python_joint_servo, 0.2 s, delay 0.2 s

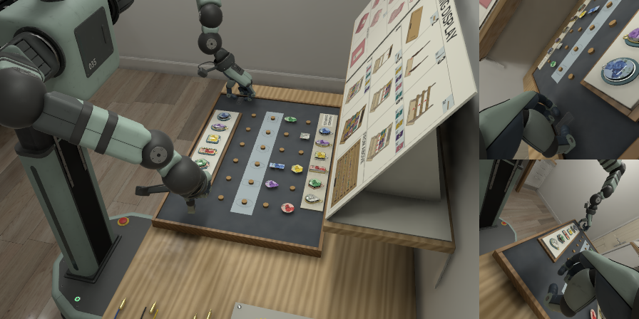R joints 124 49 27 96 22 -45 -128, 452 -258 82, 0 0 -100, -10 100 0, 10, tips 15 23 90, 14 56 91, 5 37 62, -8 34 55. L joints 117 54 34 130 36 39 -33, 425 245 26, -4 1 -100, -100 2 4, 12, tips 15 -22 91, 14 -57 92, 5 -37 62, -8 -34 55. Torso joints 763. Base. Camera 737 -904 805, -20 73 -65, 97 25 -3
right.servo_j([2.171, 0.854, 0.472, 1.684, 0.389, -0.787, -2.233])
right.gripper.move(0.010)
right.move_thumb(0.015, 0.023, 0.090)
right.move_index(0.014, 0.056, 0.091)
right.move_middle(0.005, 0.037, 0.062)
right.move_ring(-0.008, 0.034, 0.055)
left.servo_j([2.037, 0.935, 0.594, 2.267, 0.629, 0.684, -0.574])
left.gripper.move(0.012)
left.move_thumb(0.015, -0.022, 0.091)
left.move_index(0.014, -0.057, 0.092)
left.move_middle(0.005, -0.037, 0.062)
left.move_ring(-0.008, -0.034, 0.055)
torso.move(0.763)
base.move(0.000, 0.000, 0.000)

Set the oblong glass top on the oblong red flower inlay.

right.servo_j([2.169, 0.854, 0.472, 1.682, 0.387, -0.786, -2.233])
right.move_index(0.015, 0.055, 0.091)
right.move_ring(-0.008, 0.034, 0.054)
left.servo_j([2.000, 0.934, 0.594, 2.250, 0.595, 0.703, -0.602])
left.gripper.move(0.013)
